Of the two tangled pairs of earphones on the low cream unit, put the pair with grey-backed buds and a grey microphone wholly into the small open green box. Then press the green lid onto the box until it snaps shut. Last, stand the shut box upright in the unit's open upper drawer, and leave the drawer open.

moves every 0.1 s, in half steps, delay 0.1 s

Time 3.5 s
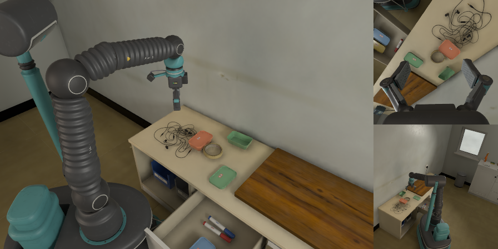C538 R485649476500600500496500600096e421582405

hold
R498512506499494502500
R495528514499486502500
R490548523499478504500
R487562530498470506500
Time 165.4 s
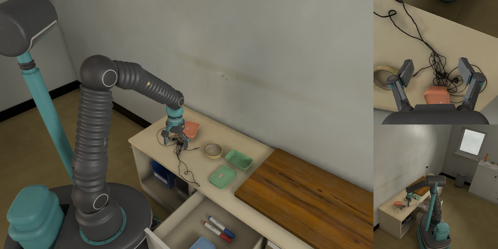C538 R480706476496599491408500538085e435588423

R505502481503494500460
R508506460507486498460
R511508440511480496500
R512510431514478495500
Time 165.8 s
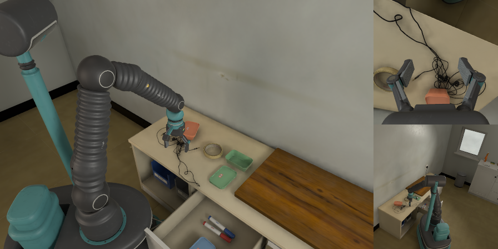C538 R481707470498600494405500532082e434587420

R510518437510476497460
R507526455504476498460
R502532474501482498469
R501534486501490498500
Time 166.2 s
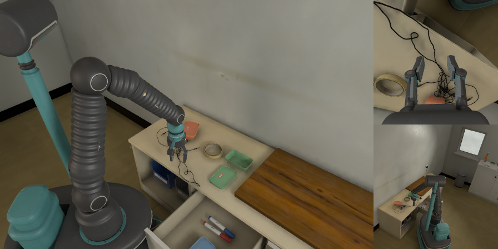C538 R483711459500600500401500516045e433585413

R501534496
R500530497
R500520500
hold
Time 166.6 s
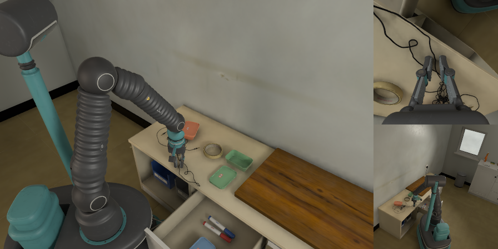C538 R483718458500600500401500513014e436586416

hold
R500498500500500500486
hold
hold
hold
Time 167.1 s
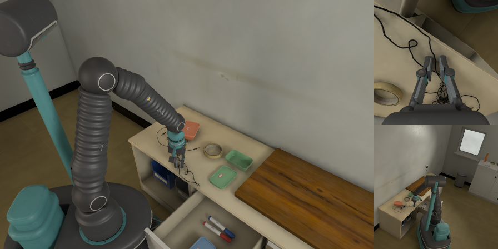C538 R483718458500600500401500513014e437586416

hold
hold
hold
hold
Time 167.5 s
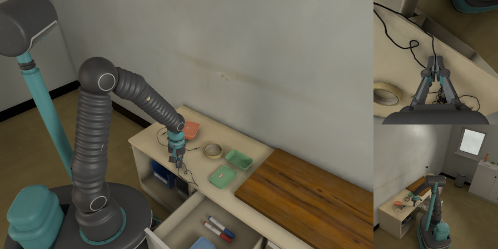C538 R483718458500600500401500513001e437586416

R494492501500508500500
R489482504500516500500
R482474507500524500500
R481468508500528500500
R480466507500530500500
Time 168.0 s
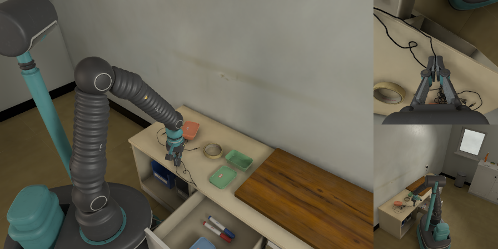C538 R481715459500600500403500523001e434585415

R481468508500530500500
R485476506499524502500
R489482504502518501500
hold
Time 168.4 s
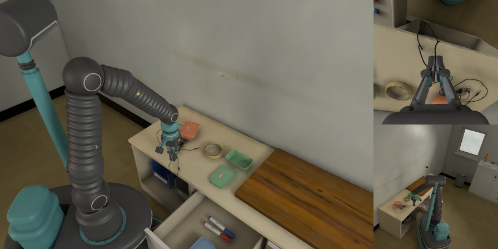C538 R477709460500600500410501543001e428584411

R497496500500502500500
hold
hold
hold
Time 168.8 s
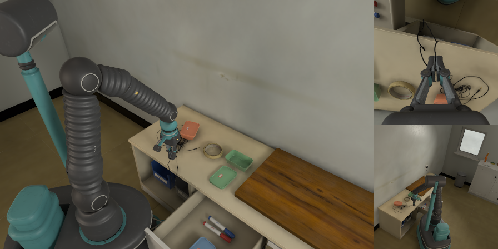C538 R477708460500600500411500546001e427583410

R504504501
R516522502
R522530504
R488482499
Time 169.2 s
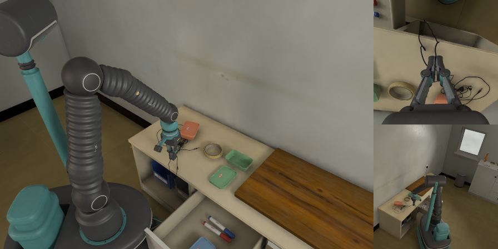C538 R478709461500600500411500546001e429584412

R452432491
R468454493
R503506500
R487482497
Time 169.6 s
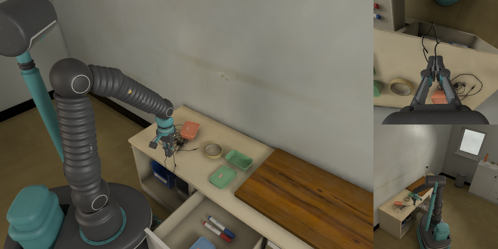C538 R474703460501600500411501546001e423582406

R453432492
R469454494
R503506500
R487482497
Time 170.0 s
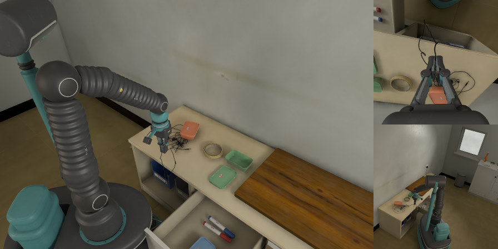C538 R469696459501600500411501546001e417581400

R449428491
R453432492
R481474495
hold
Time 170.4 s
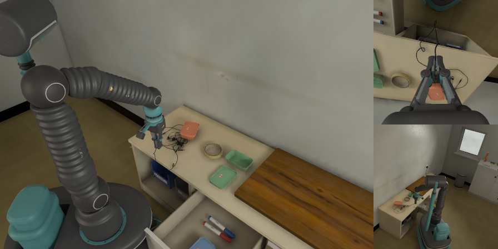C538 R463688458501600500411501546001e411581393

R500500500
hold
hold
hold
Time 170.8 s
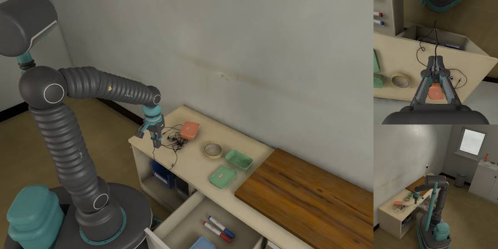C538 R463688458500600500411500546001e411581393

hold
R526538528
R543562549
R512508514
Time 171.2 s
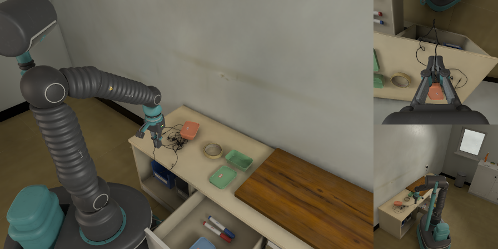C538 R465690460500600500411500546001e413581396

R472436468
R490466487
R526532528
R507502508
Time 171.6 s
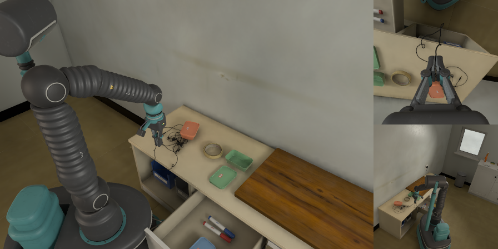C538 R465687460501600501411500546001e412581395

R470436470
R489466489
R526534528
R507504508
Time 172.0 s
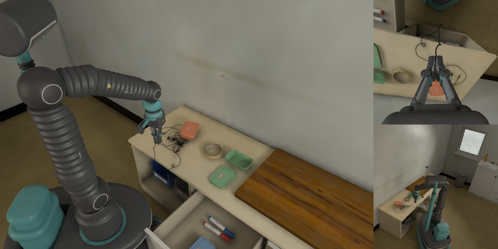C538 R464684460501600501411500546001e411581393

R467430464
R463428459
R485474483
hold
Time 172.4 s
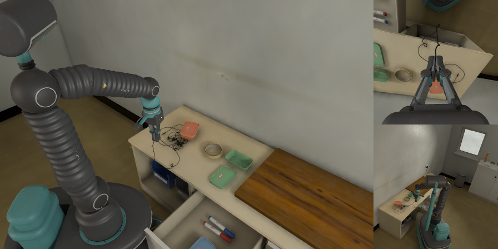C538 R462678457501600501411500546001e407581388

hold
hold
hold
hold
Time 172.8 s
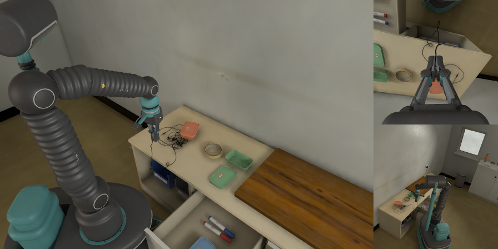C538 R462678457500600500411500546001e407581388

hold
hold
hold
hold
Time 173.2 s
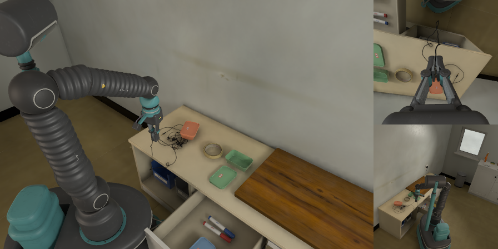C538 R462678457500600500411500546001e407581388

hold
hold
R526538528
R545562547
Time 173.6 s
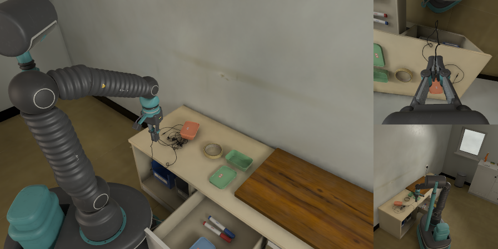C538 R462678457500600500411500546001e407581388

R513504513
R472430471
R490460490
R528530529
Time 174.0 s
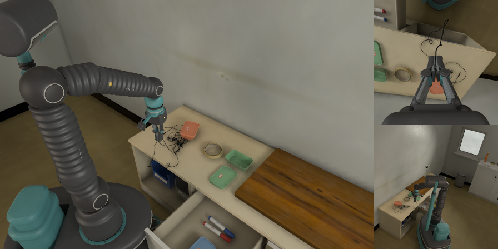C538 R464678459500600500411500546001e409581390

R510498510
R472430471
R490462490
R526530528
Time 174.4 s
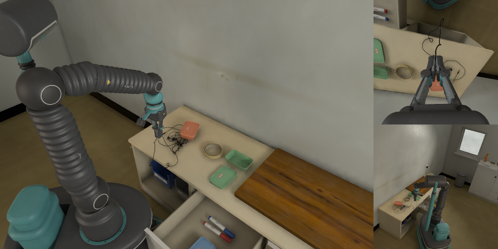C538 R464673459500600500411500546001e407581389

R510500510
R468424466
R464424462
hold
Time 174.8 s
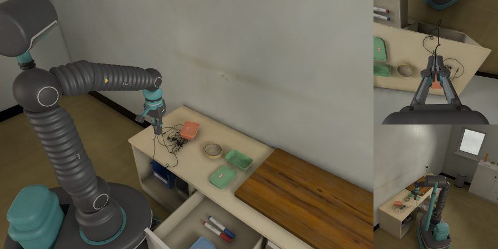C538 R464669459500600500411500546001e406581387

R498500499
hold
hold
hold
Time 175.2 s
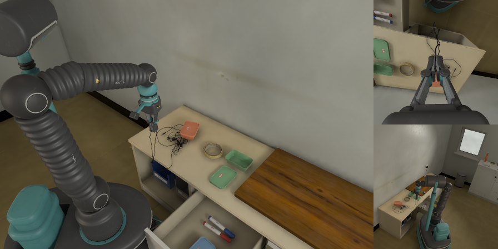C538 R462665457500600500411500546001e404582384

hold
hold
hold
hold
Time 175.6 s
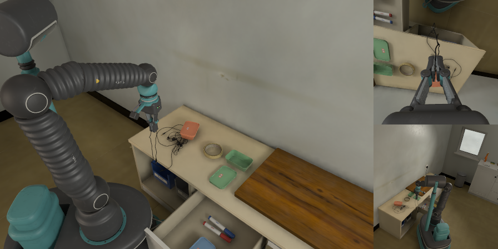C538 R462665457500600500411500546001e404582384

hold
hold
hold
hold
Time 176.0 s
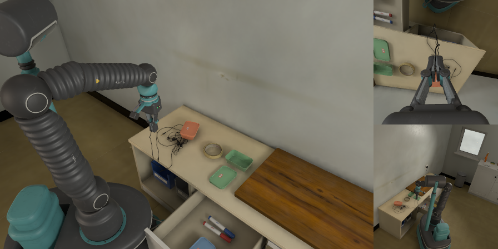C538 R462665457500600500411500546001e404582384

hold
hold
hold
hold
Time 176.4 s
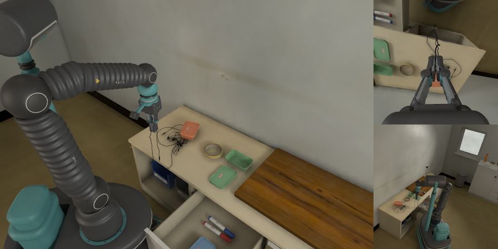C538 R462665457500600500411500546001e404582384

hold
hold
hold
hold
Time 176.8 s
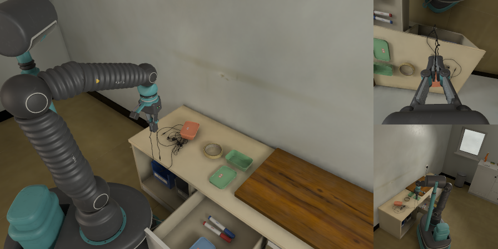C538 R462665457500600500411500546001e404582384

hold
hold
R523498487500492500500
R548496474500484500500
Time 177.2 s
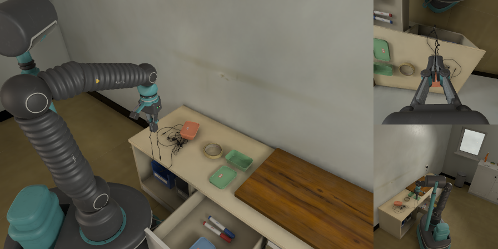C538 R462665457500600500411500546001e404582384

R568494461500478500500
R577494456500474500500
R581496451500472500500
R582494452498470499500
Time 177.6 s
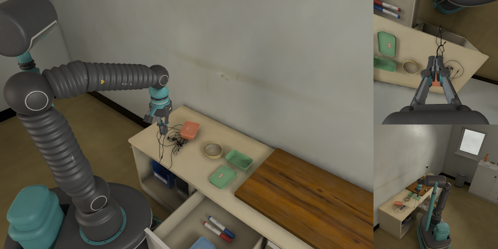C538 R474664450500600501405499533001e405581388

R582494452498470499500
R581496451498470499500
R574498453498472499500
R566498457498474499500
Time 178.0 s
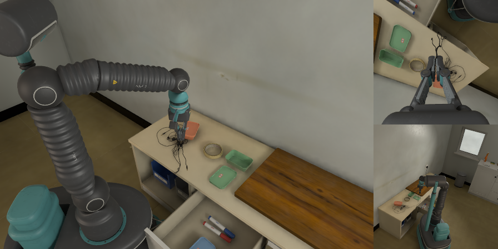C538 R491663440499600501401499512001e410581393

R560498461498476499500
R556498463500476497500
R554500463500478497500
R552500462498478499500
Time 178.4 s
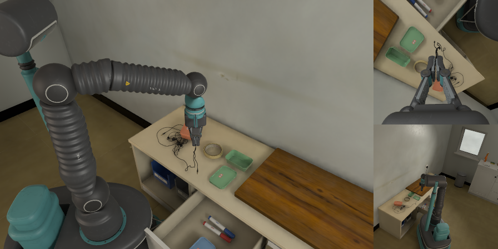C538 R505663431500600500400500493001e418581396

R552500462500478500500
R552500462500476500500
R554500463498476499500
R554500463498478499500
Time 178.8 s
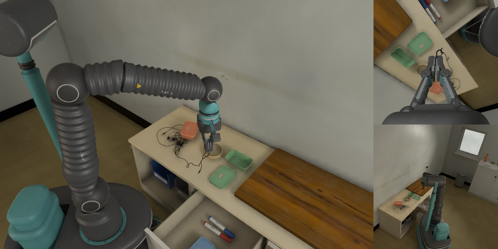C538 R516663423499600501403500477001e425582398

R552500462498478499500
R551500463500478500500
R546500467500480500500
R539500472500484500500
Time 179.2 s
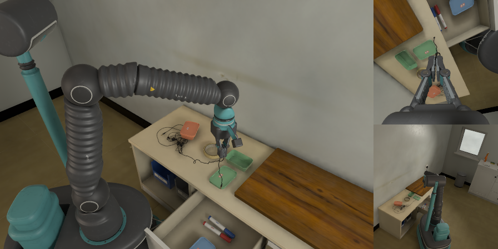C538 R527663415500600500408500461001e434583398

R522500484500490497500
R508500493
hold
hold
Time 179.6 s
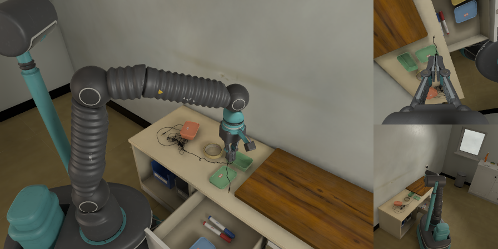C538 R532663411500600500411500454001e438584398

hold
hold
hold
hold
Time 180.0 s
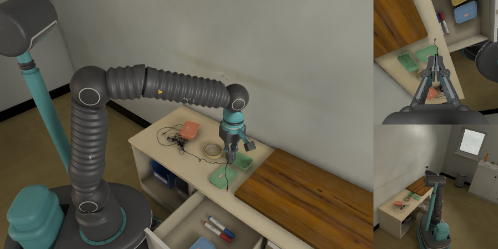C538 R532663411500600500411500454001e438584398

hold
hold
hold
hold
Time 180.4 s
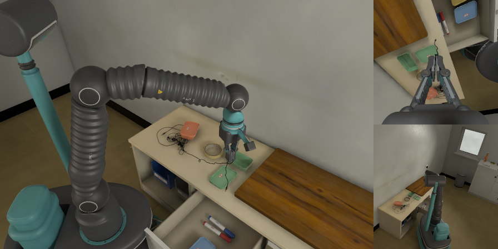C538 R532663411500600500411500454001e438584398

hold
hold
hold
hold
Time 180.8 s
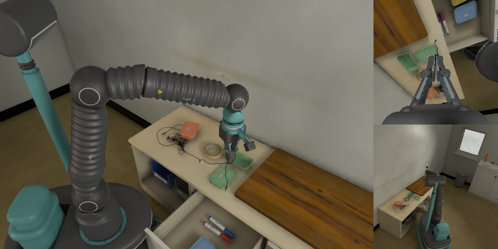C538 R532663411500600500411500454001e438584398

R510500507500510500500
R519500515500520500500
R527500521500528500500
R533500523500534500500
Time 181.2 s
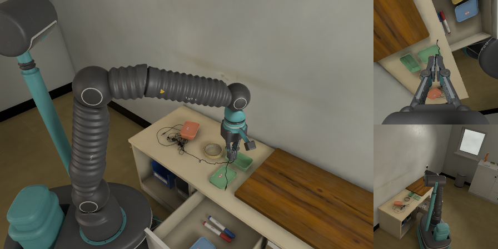C538 R534663413500600500408500460001e440585398

R538500526500536500500
R539500528500536500500
R538500526500538500500
R536500525500538500500
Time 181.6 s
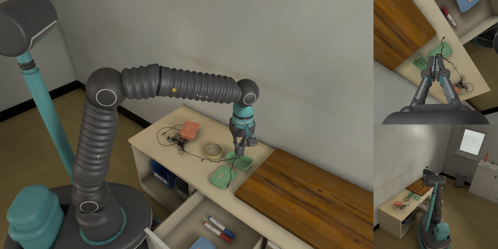C538 R541663418500600500401500485001e448587401

R536500528500536500500
R536500528501536498500
R536502525501538498500
R536502522500538500500
